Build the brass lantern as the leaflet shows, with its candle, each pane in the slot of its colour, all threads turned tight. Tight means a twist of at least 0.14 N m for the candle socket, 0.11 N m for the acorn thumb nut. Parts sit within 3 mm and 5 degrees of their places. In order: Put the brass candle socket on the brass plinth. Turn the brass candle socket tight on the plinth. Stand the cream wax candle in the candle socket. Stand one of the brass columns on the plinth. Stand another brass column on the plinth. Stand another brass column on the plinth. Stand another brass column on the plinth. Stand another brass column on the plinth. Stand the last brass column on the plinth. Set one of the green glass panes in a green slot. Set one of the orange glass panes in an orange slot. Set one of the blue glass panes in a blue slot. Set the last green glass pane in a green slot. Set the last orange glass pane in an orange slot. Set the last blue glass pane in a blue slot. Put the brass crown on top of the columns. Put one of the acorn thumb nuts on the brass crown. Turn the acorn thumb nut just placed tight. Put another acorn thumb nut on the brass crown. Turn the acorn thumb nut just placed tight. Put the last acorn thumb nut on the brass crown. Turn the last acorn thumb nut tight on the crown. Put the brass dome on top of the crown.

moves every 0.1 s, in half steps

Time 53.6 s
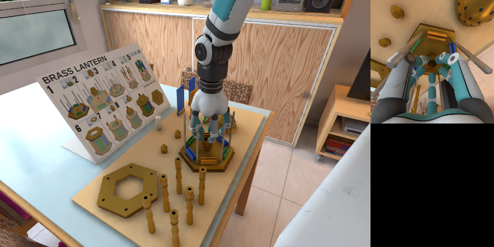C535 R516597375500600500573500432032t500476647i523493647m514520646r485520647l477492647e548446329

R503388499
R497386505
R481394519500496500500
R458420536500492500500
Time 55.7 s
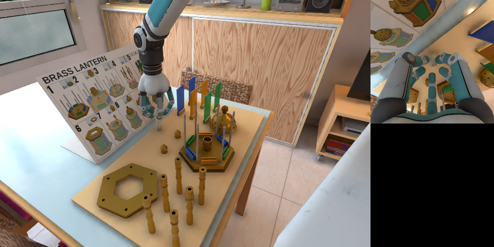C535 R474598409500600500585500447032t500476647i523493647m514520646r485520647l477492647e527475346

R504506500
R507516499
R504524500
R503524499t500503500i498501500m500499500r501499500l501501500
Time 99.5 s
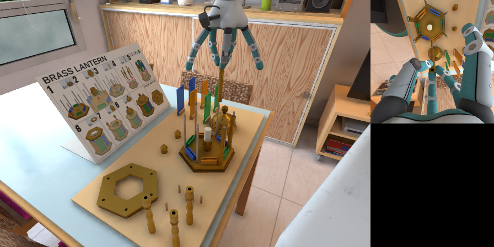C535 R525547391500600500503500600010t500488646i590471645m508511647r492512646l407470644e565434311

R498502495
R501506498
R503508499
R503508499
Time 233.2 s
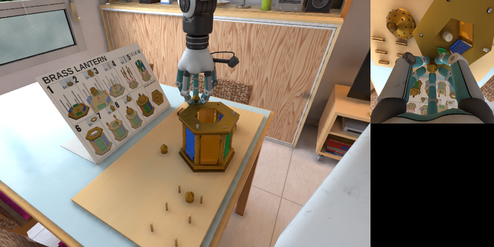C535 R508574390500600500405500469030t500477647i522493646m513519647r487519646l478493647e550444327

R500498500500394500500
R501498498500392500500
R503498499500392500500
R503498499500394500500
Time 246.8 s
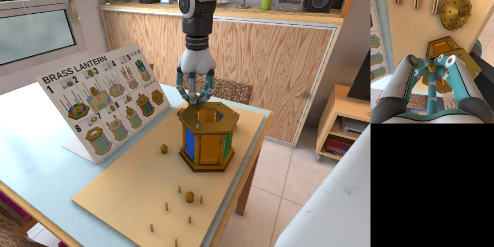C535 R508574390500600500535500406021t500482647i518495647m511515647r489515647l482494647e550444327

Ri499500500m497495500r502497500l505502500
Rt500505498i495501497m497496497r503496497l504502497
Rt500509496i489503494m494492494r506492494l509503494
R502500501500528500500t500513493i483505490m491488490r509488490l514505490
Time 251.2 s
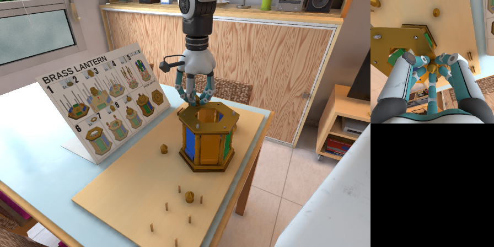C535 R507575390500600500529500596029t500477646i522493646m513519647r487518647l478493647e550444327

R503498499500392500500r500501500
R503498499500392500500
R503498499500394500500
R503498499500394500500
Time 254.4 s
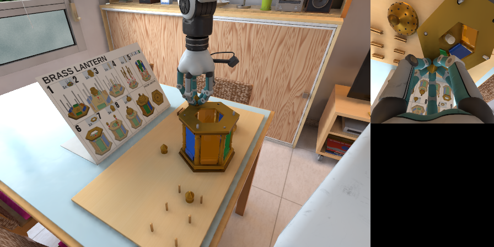C535 R507575390500600500410500456017t500483646i516494646m510514646r490514646l484495647e550444327

R503496499500608500500
R503498499500608500500
R503498499500608500500
R503496499500608500500
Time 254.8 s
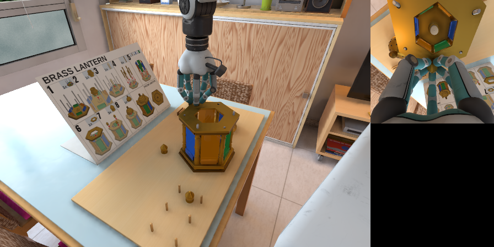C535 R507575390500600500410500544017t500483646i516494646m510514646r491514646l484495647e550444327

R503496499500608500500
R503496499500610500500
R503496499499610502500
R503496499499608502500
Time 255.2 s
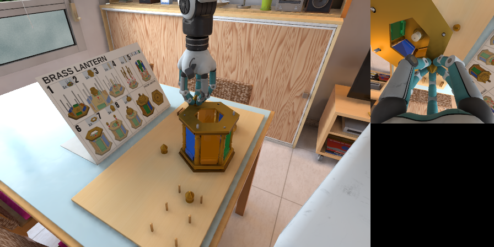C535 R508575391500600500460500592017t500483646i516494646m510513646r491514646l484495647e550444327

R501496498500608500500
R501496498500608500500
R501496498500608500500
R501496498500610500500i487506492r507487492l516504491
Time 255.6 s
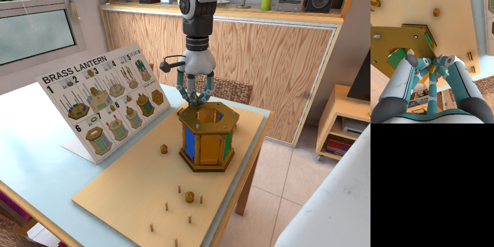C535 R508575390500600500547500588018t500483646i516493646m511513646r492514646l484496647e550444327

R501498498502610501500t500506497i491506495m491492495r504489495l512501494
R501496498502610501500t500507497i490507494m490492494r504488494l513501494
R501496498500608500500t500508495i489509493m487492492r503485492l516498492
R502498501500598500500t500510495i488511492m484492491r503483491l518497491
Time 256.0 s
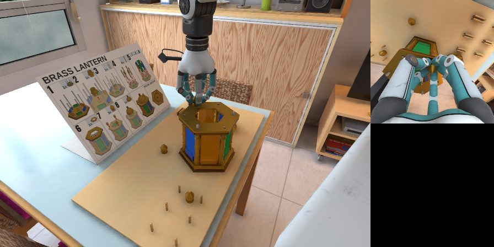C535 R507575390500600500593500537018t500483646i515492646m513511646r494516646l483499647e550444327

R503498499500584500500t500509495i489512492r502482491l519494491
R501496498500576500500i490513492m483494492r501482491l519493491
R501496498500576500500i491514492m483495492l519491491
R501496498502576501500i491515492m482496492r499481491
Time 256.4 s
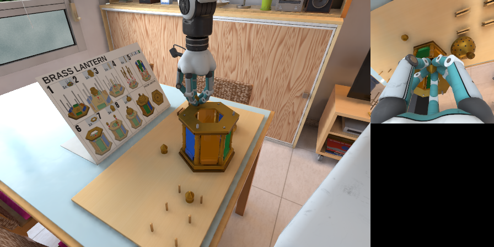C535 R508575391500600500596499473017t500482646i515493645m512510646r495516646l482501646e550444327

R501496498502574501500
R500496500500550500500t500511495i490511493m483497493r497482493l520490491
R497496501500522500500i489507493m487495493
Rt500512494i488502494m493492495r501487494
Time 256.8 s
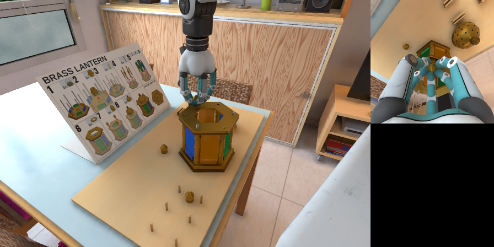C535 R508575390500600500585499447017t500481647i518501645m503515645r489510645l485497646e550444327

Ri486500493m497490495r505490494
R503498499500500500500
Ri484499493m497489495r506491495l517495491
hold
Rt500512493i483498492m498490495r506493495l517496491
R503498499
Rt500513493i483497491m499490495r506494495l516497491
hold
Ri482496491m500490496r506496496
hold
Rt500508496i490500496m500494498r503498498l509499496
Rt500501500i499500500m500499500r500499500l501500500
Rt500499500i501500500m500501500r499500500l499500500
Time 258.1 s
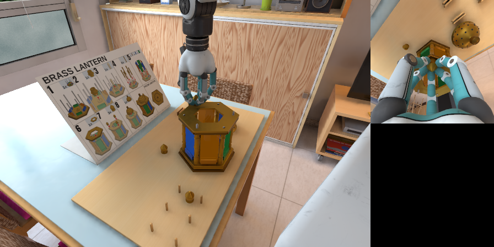C535 R508575390501600500584499446018t500479647i520499647m506515646r489510646l484495647e550444327

hold
Rt500499499i500499499m501500499r500501499l500499499
Ri501499499m501501499r500501499l499499499
Rt500497500i503498500m503502500r498503500l498498500
Rl498498500
Rt500499500i501498500m503502500r498503500l497499500
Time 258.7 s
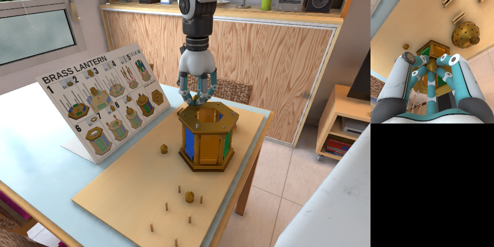C535 R508575390501600500584499446024t500476647i523497646m508517646r488513645l482493646e550444327

Rt500501500i499498501m504502501r499504501l497499500
Ri499497500m504502501r499504501
Rt500501500r500504501l498500500
Ri500498500m502500500
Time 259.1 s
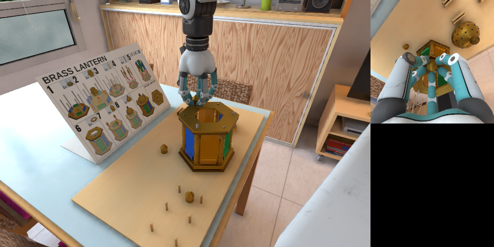C535 R508575390501600500584499446029t500477647i522494646m512519646r487518646l479493646e550444327

hold
Rm501500500
R502490501t500499499i501499500m501501500r499501500l499500500
R501470503t500499499
R493456501502490501500t500499500
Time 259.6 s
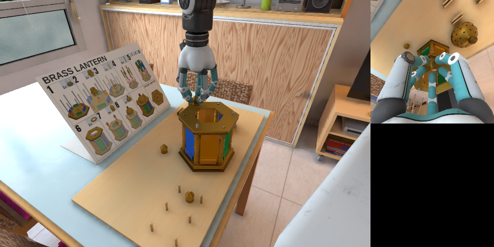C535 R507571390501600500585500447031t500476646i523493646m513519646r486519646l478493646e551443326

R479456493500466500500
R466470486499442497500
R460490485497422496500
R460508485497412496500
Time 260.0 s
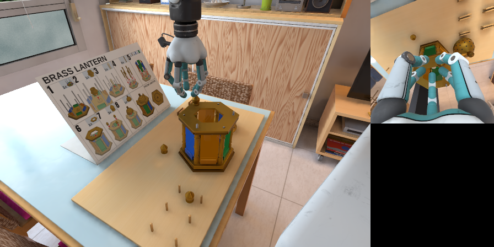C535 R500567388503600500600497491031t500475646i523493646m514519646r486519646l478493646e549442323

R463514484497408496500
R466514484496408495500
R466512486496408495500
R468512487495408497500
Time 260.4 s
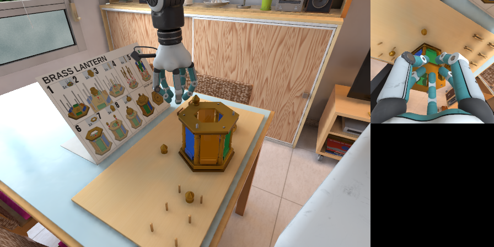C535 R492570385507600500582495556031t500475646i523493646m514519646r486519646l478493646e543445324

R468512487493408496500
R468512487493408496500
R468514487492408498500
R468514487490408497500
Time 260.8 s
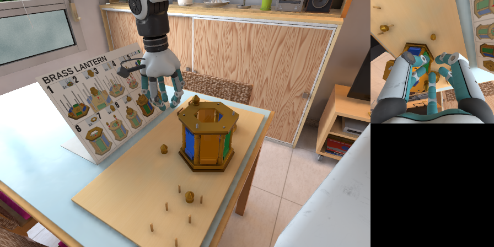C535 R486572382509600500536497593031t500475646i523493646m514519646r486519646l478493646e538448325

R469518485490408497500
R471524486490408497500
R474532488489408496500
R481544489490418497500
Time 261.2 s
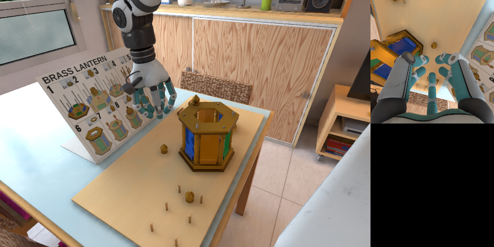C535 R478579379513599499461506592031t500475646i523493646m514519646r486519646l478493646e532453327

R490560492492440498500
R501578494496464500500
R511596497
R514594499500498500500
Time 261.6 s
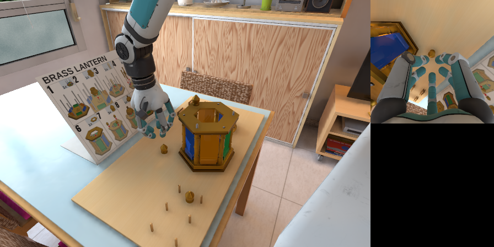C535 R479598378514599499442509581031t500476646i523493646m514519646r486519646l478493646e525461331

R513568500500500500500
R509538500
R505514498
hold
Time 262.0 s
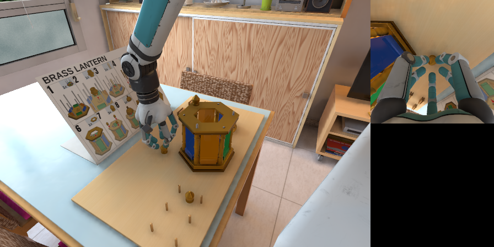C535 R480605378514599499442509581031t500476646i523493646m514519646r486519646l478493646e522467334

hold
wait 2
R502506501
R504516502
R506526501
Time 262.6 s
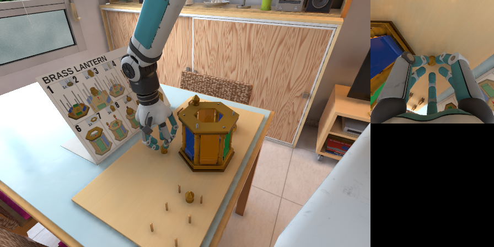C535 R480607378514599499442509581031t500476646i523493646m514519646r486519646l478493646e522468335

R507530499t500501500i499500500m500499500r501499500l501500500
R505522498t500505500i496501500m498496500r502497500l504501500
R504512500
Rt500505500i496501500m497497500r503497500l504501500
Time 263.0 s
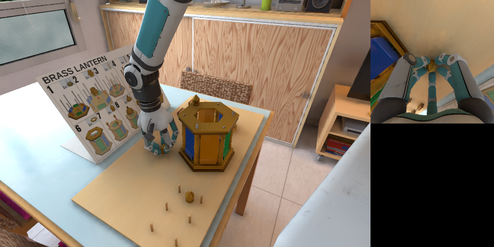C535 R480612378514599499442509581025t500479647i520493646m512517646r487517646l480494646e520471336

Rt500505500i496501500m497496500r503497500l499500500
Rt500499500i496502500r503497500l499500500
Ri496502500m497496500r499500500
Ri495502500m501500500r499500500
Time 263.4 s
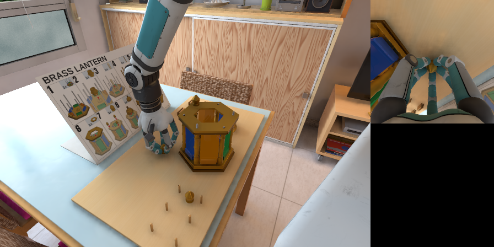C535 R480612378514599500442509581021t500480647i517494647m510514647r489515647l480494647e520471336

Rt500505498i496501497m498496497r503496497l504501498
Rt500509497i492503495m495493495r506492495l509503496
Rt500507497i494502495m495494496r506493496l508502496
Rt500507497i493503496m495493496r506492496l508502496
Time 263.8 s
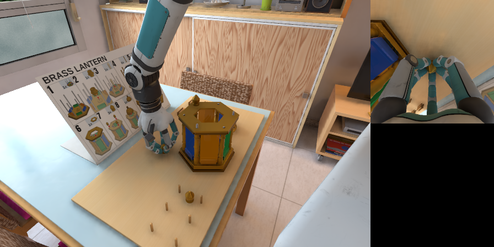C535 R481612378514599499442509581019t500482646i515495646m510513646r489515646l481494646e520471336

Ri493502496
hold
hold
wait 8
Ri494503497
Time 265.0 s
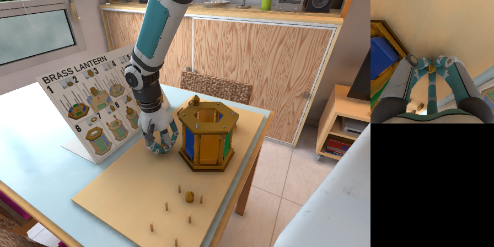C535 R481612378514599499442509581018t500482646i515495646m510513646r489515646l481494646e520471336

hold
hold
R500484500
R498466499
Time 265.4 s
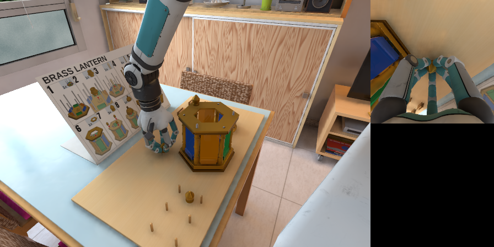C535 R480610378514599500442509581018t500482646i516495646m510513646r489515646l481494646e521470336

R494438499
R491414500t500507497r506491495
R487394500t500508496i492503496m494492495r507490494l509502496
R489386499500496500500t500509495i491503495m493491494r507489493l510503495
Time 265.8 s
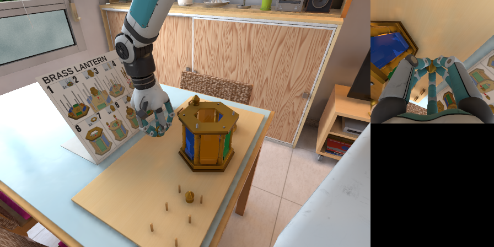C535 R477591378514599500441508580018t500482646i515495646m510513646r490514646l481494646e525461331

R498392495499474502500i491504495r508489493
R514404487498448504500l510503495
R533428477498428504500
R551452469498420504500
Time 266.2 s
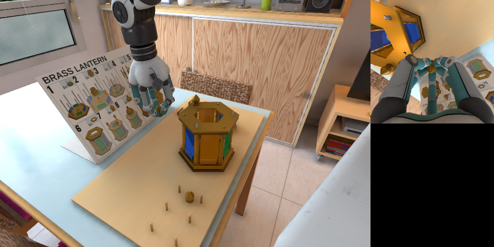C535 R481574375510599504414507550018t500482646i515495646m510513646r490514646l481494646e535449322

R560472465499418502500
R563480464499416502500
R563484464500416500500
R566484463503416499500
